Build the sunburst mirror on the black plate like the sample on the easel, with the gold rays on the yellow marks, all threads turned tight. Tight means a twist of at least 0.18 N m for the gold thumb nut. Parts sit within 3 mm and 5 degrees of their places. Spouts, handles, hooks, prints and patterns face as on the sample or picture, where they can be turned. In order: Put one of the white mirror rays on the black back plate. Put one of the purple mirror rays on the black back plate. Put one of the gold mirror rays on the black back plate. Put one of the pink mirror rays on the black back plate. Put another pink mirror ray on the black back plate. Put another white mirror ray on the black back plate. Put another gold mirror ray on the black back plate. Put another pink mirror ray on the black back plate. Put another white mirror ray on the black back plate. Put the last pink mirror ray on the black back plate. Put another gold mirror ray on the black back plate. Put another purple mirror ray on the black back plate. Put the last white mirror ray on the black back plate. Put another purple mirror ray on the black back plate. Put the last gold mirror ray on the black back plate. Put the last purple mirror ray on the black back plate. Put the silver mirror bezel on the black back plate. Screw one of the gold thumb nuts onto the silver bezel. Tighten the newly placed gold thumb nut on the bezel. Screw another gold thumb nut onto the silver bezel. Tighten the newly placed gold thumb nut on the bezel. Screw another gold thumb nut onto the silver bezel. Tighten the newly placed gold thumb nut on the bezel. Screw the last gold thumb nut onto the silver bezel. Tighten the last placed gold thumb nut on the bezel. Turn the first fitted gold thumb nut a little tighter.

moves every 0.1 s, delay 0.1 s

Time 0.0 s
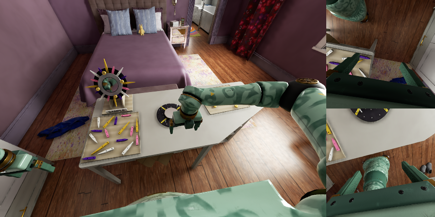C549 R525625325500600500599500515110e594555311 L371633280500600501401500484110e376579207 E491549

hold
B502498498
B506492494
B511484487
B516476481
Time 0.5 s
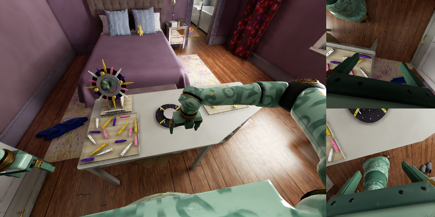C549 R525625325501600500599499515110e595555312 L372633280500600501401500484110e377579208 E491549

B520469476
B523464472
R501500500 L501499500 B526460469
B528458467
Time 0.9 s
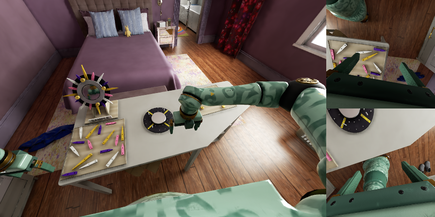C549 R525625325500600500599500515110e595555311 L371633280500600501401500484110e376579207 E491549

B528457467
B527458468
B525461470
B522466473
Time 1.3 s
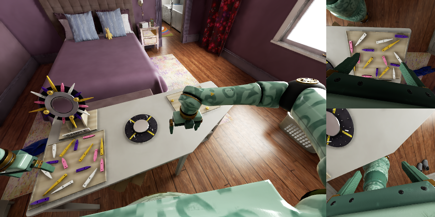C549 R525625325500600500599500515110e594555311 L371633280500600501401500484110e375578207 E491549

B519472477
B515478483
B510486489
B504494495
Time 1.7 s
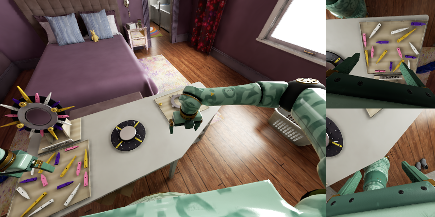C549 R525625325500600500599500515110e594555310 L371633280500600500401500484110e375578206 E491549

hold
hold
hold
hold
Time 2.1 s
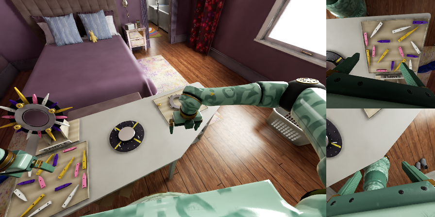C549 R525625325500600500599500515110e595555311 L371633280500600501401500484110e376578207 E491549

E501500
E515502
E541506
E575510
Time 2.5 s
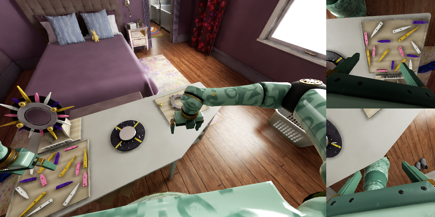C549 R530625323500600500600500509110e599555306 L374633288500600501400500490110e375578215 E495550

E606515
E628518
E637519
E631518
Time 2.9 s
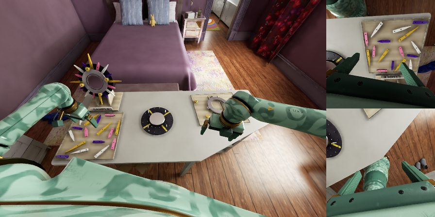C554 R571623298500600500592500460110e622554250 L417631343500600501408500540110e382577279 E523554

E612515
E580511
hold
hold
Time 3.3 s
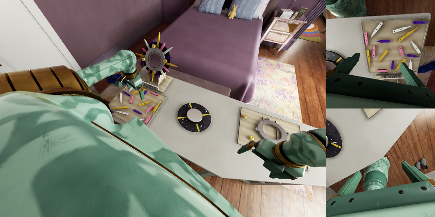C557 R590623266500600500568500427110e619553202 L467630367501600501431500573110e409576323 E547557

hold
hold
hold
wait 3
L502500499
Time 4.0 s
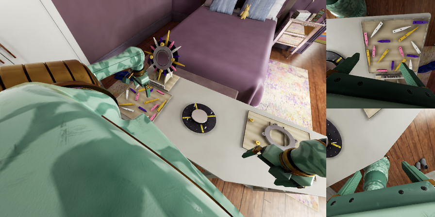C557 R591623264500600500567500426110e618553199 L470630368501600501433500574110e411576325 E548557

L506502498500502500500
L510503497500503499500e504499505
L515504496500504498500e505497507
L519506494500505498500e507497509
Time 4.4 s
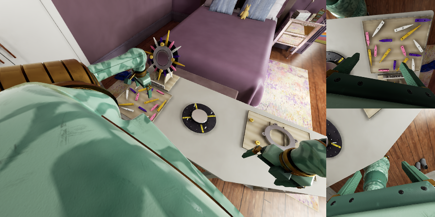C557 R591623265500600500567500426110e618553199 L474632367502600500436501577110e412576326 E548557

L521507492500506498500e508497510
L523508491500507498500e509497511
L524509490499508498500e510495513
L522510489500508498500e510493514
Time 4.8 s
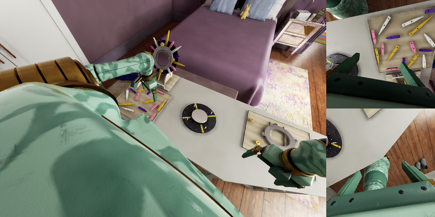C557 R591623264500600500567500426110e618553199 L484636363504600500444502583110e417574332 E548557

L520511488500509498500e510492513
L517512488500509499500e510490514
L514512488501509499500e509488514
L509513489501508500500e508487513
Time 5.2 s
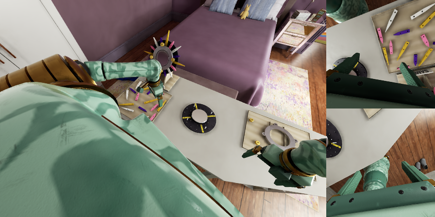C557 R591622264500600500567500426110e618553199 L491641358505600500456502590110e421570338 E548557

L504514490501508500500e507485512
L498514491501507500500e505484511
L492514492501507501500e503483510
L488514494500506501500e502483509
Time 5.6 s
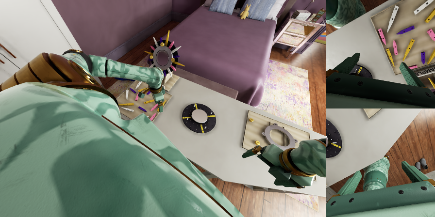C557 R591623264500600500567500426110e618553199 L491648354504600501466500594110e423564343 E548557

L484513495500505501500e500483507
L480513496500504501500e498484505
L477512497500503502500e498485504
L476510497500502502500e497486503
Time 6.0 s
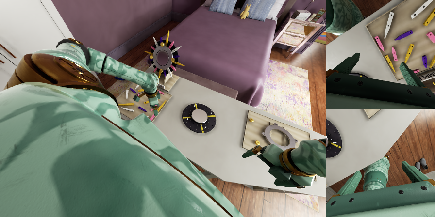C557 R591622264500600500567500426110e618553199 L483653353502600501472499596110e423557345 E548557

L476509497500502501500e495487501
L476508496e495489500
L477507496500501501500e496490500
L480506497e495492499
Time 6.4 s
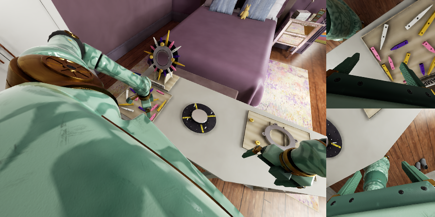C557 R591622264500600500567500426110e618553199 L473657351501600501474499597110e421551345 E548557

L483504497499500501500e496493499
L485503497e496494499
L488502498e497496499
L492502498e497497499
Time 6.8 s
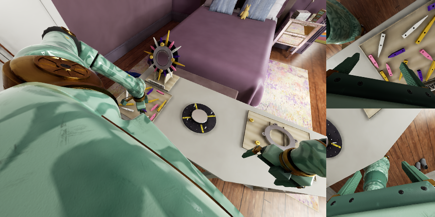C557 R591623264500600500567500426110e618553199 L466659350500600500474500597110e419549345 E548557

Le499498500
L499500499
hold
hold
L499506499500500500460
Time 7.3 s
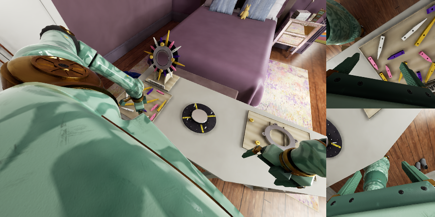C557 R591623264500600500567500426110e618553199 L465659350500600500474500597110e419549345 E548557

L499514499500500500460
L500523500499500500460
L500530500499500500460
L500526499500500500463
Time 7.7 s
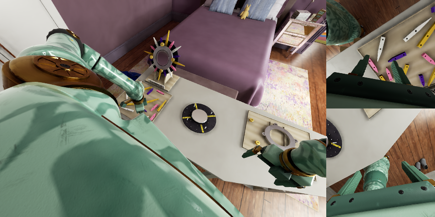C557 R591622264500600500567500426110e618553199 L465667350500600499474501597046e424555346 E548557

L499517499
L499508500
hold
hold
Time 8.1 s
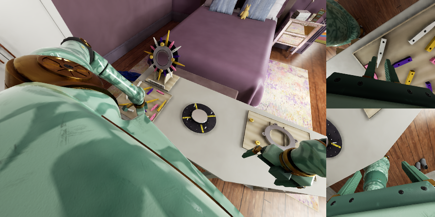C557 R591623264500600500567500426110e618553199 L465674350500600499474500597024e426558346 E548557

hold
hold
L500499499
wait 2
L499499500
hold
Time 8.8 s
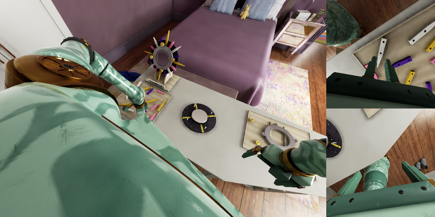C557 R591623264500600500567500426110e618553199 L465674350500600500474500597024e426558346 E548557

hold
L499503499500499500500
L498507498
L497511497
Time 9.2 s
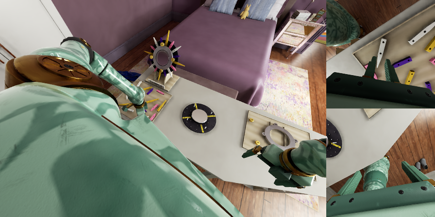C557 R591623265500600500567500426110e618553199 L465674350500600500473500596024e427558346 E548557

L497513497501500499500
L498513499
L498511499
L499507500
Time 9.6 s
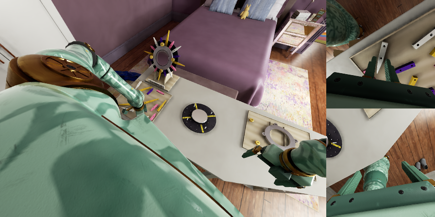C557 R591622265500600500567500426110e618553199 L464680349501600500473500596024e429562346 E548557

L500504500
hold
hold
L500500500500500500476
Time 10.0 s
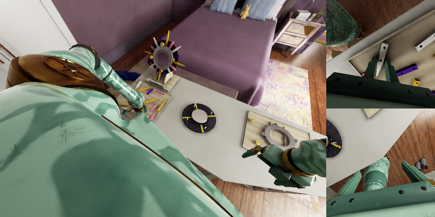C557 R591623264500600500567500426110e618553199 L463682349501600500473500596024e429563346 E548557

hold
hold
hold
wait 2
L500494499
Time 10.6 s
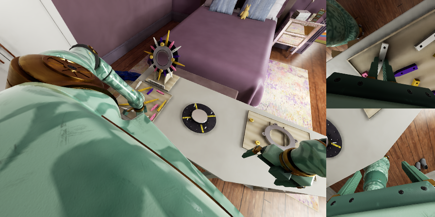C557 R591623264500600500567500426110e618553199 L463682349501600500473500596013e429563346 E548557

L501486499500501500500
L505476499500506500500
L511470498500514500500
L523474495500526501500
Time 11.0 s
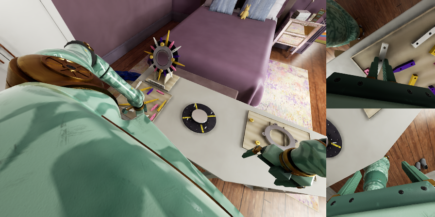C557 R591622264500600500567500426110e618553199 L465674349501600501480500598013e426557346 E548557

L535482492499535501500e515498508
L544491490499539500500e527506510
L549497490500541500500
L551499489500541500500
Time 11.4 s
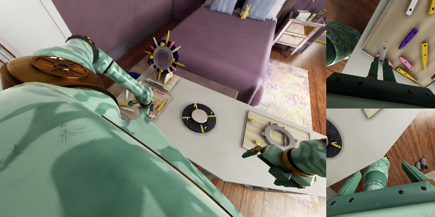C557 R591623264500600500567500426110e618553199 L481668345500600500532500595013e436559350 E548557

L552500489500540500500
L552500489500540499500
L551499489500540499500
L551499489500540500500
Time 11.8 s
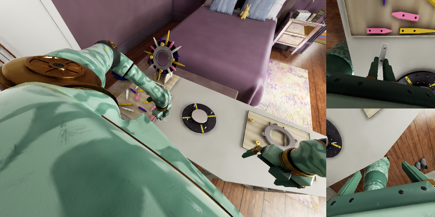C557 R591623264500600500567500426110e618553199 L504668340500600500581500558013e454564352 E548557

L551499489500540500500e549505498
L551500488500540499500e549504495
L551500489500540499500
L548502489500540500500
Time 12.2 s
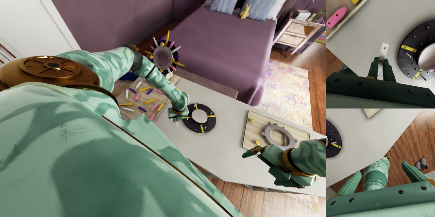C557 R591623264500600500567500426110e618553199 L526668336500600500600500501013e475567350 E548557

L545505490500540499500
L535507492500537499500
L525508494500532499500
L514507497500520499500
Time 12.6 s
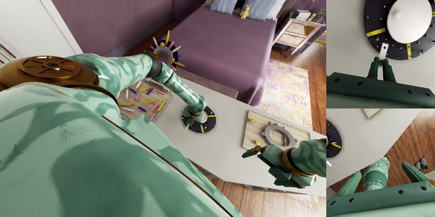C557 R591623265500600500567500426110e618553199 L544670332500600500584500446013e489571343 E548557

L505504499500509500500
L501501500
hold
hold
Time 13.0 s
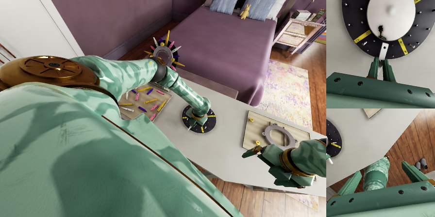C557 R591623264500600500567500426110e618553199 L547672332500600500576500435013e491572342 E548557

hold
L498503499501501500500
L496507499
L496510499
L498512499
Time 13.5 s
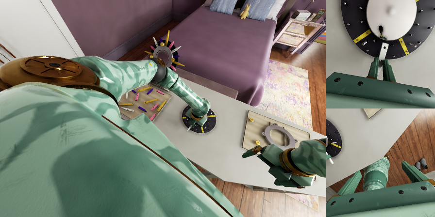C557 R591623264500600500567500426110e618553199 L546674332500600501576501435013e491574341 E548557

L499512499
L499511500
L500508500
L500506499
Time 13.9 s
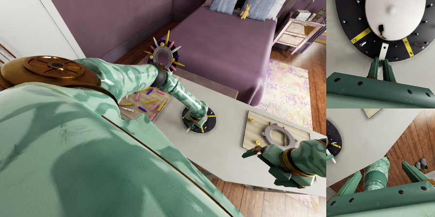C557 R591623264500600500567500426110e618553199 L546679331500600501576500435013e492577338 E548557

L500505499
L499503500
L499502500
hold
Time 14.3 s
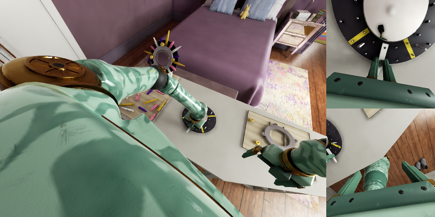C557 R591623265500600500567500426110e618553199 L546681331500600501576500435013e492578338 E548557

hold
L499502500500500500511
hold
hold
